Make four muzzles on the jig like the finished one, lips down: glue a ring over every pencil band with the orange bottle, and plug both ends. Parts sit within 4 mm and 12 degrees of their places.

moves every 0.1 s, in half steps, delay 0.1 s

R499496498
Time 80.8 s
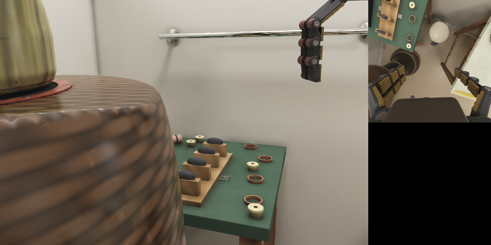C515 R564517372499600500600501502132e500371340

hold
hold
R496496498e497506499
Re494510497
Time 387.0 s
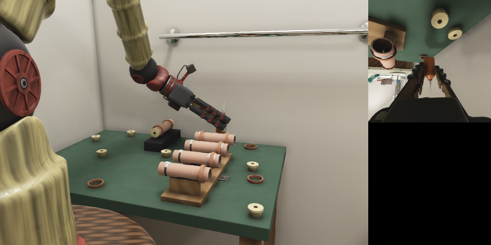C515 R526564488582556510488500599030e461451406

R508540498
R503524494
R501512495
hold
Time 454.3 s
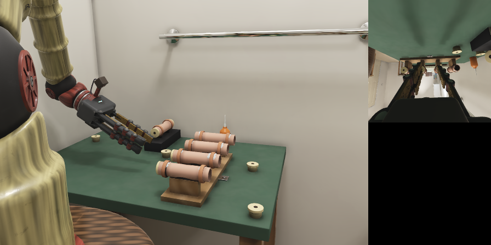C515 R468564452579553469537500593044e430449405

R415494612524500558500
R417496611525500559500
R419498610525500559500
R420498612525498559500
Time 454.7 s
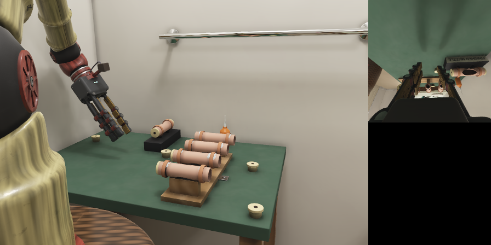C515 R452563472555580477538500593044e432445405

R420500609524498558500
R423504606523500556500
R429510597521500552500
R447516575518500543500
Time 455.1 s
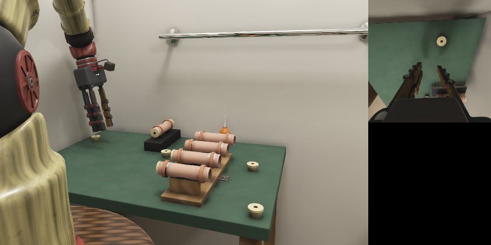C515 R432564498515599494537500593044e437448408

R463522552513500530500
R483520526508500518500
R493518509
R502510499
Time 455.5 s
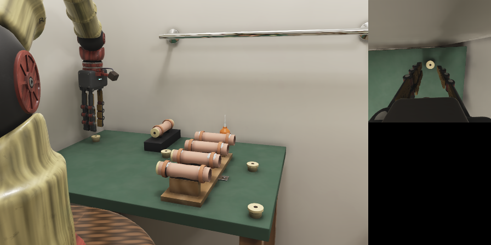C515 R423568510493600502537501593044e439455413

hold
hold
hold
hold
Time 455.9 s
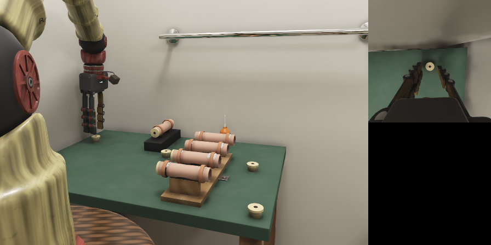C515 R423570510492600503537500593044e440455413

R502504499
R502510499
R502518499
R502520499
R501518497
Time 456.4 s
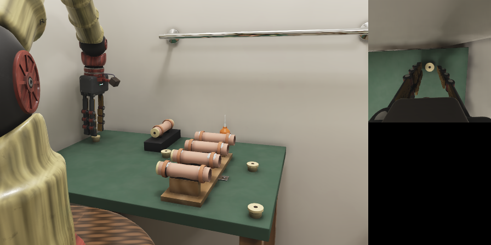C515 R423572510492600503537500593044e440457414

R502510496500500500476
R502502496
hold
R502498499
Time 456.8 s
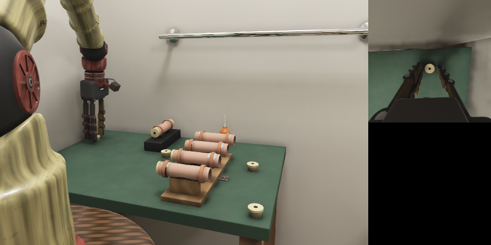C515 R423576510492600503537501593044e440458414

hold
hold
hold
hold
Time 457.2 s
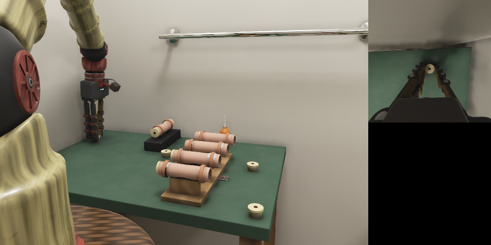C515 R423576510492600503537501593028e440459415

hold
hold
hold
R501496497502500499490
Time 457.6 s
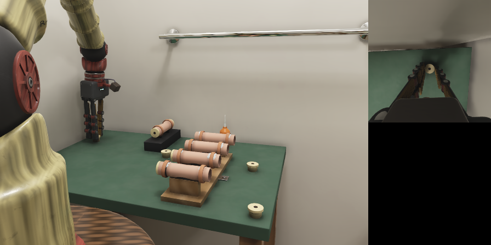C515 R423576510492600503537501593028e440459415

hold
hold
hold
hold
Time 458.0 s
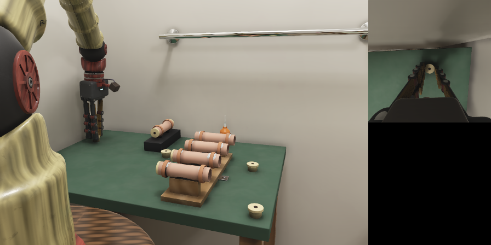C515 R423576510493600503537500593028e439458414

R503494498
R502488496
R506478494
R516462484499500498500
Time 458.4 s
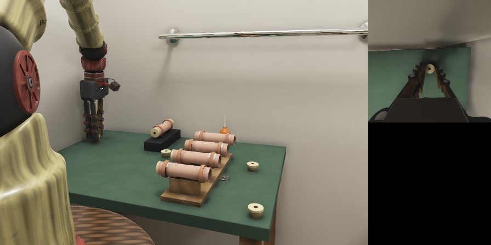C515 R423575510492600503537500593027e440458414

R531450470497500495500
R552442451494500490500
R571444435491500480500
R584456425485500467500
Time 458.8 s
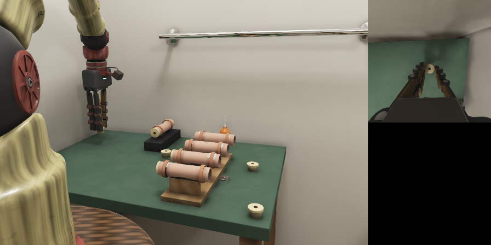C515 R429567505496600502537500593027e441450409

R589470418480500454500
R589488415476500442500
R591498414473500435500
R593504413471502431500
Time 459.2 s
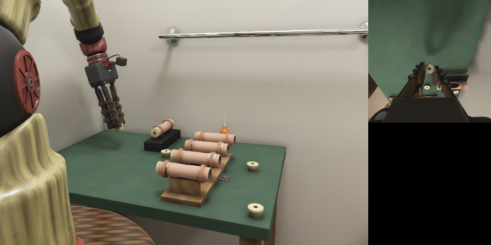C515 R449561487529595488537500593027e440442404

R593504413473502430500
R589508415473500430500
R584510421473500430500
R573512431471500431500
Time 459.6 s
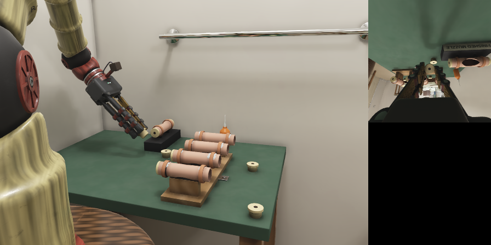C515 R467562470569568473537500593027e435448407

R563514442472500433500
R557516448475500438500
R555518452479500445500
R553516460485500458500
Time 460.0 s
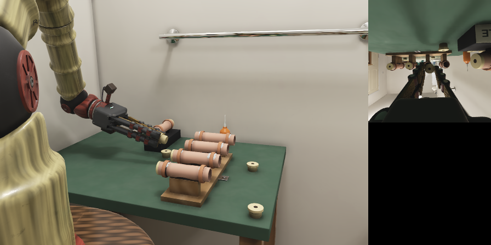C515 R480565459589526464537500593027e431465414

R547514470489500474500
R535510480495500487500
R522504487
R512500493
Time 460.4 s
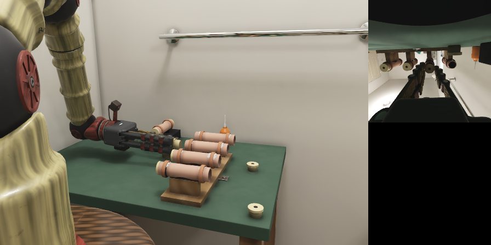C515 R488568453592508463537500593027e434476418

R505498497
hold
hold
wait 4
R503496498502498503500
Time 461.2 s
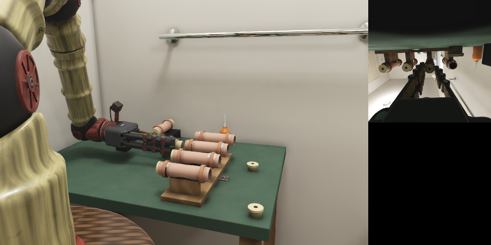C515 R489568453592508463537500593027e435477418

R507494496504498507500
R510494494
R512494493500500504500
R512498493
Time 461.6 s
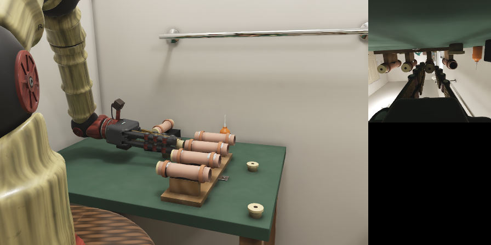C515 R490568452592512464537500593027e435474417

R511498496
R510498494
R509496495
R507496496
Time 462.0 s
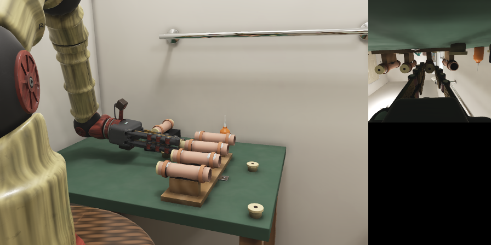C515 R492568452592512464536500593027e436473417

hold
hold
R512496493
R519496489
R529498486
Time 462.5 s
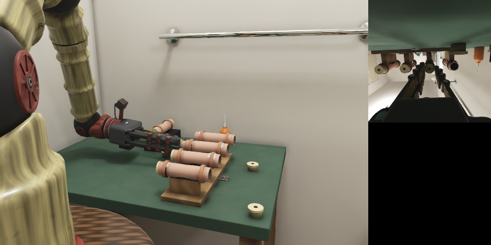C515 R492568452592513464536500593027e437472417

R530498485
R533500485
R535500484
R535500484
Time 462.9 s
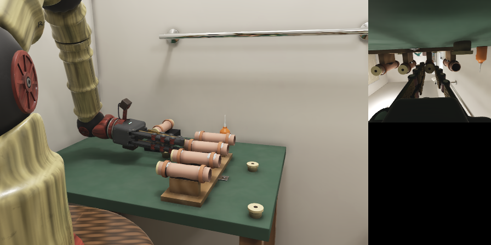C515 R495568451592513464536500593027e439471417

hold
hold
R518498492
R505498497499500498516
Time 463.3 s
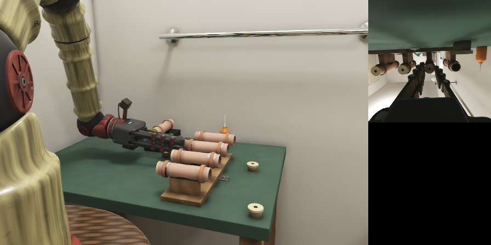C515 R495568451592513464536500593027e439471417

R503498498
hold
hold
hold
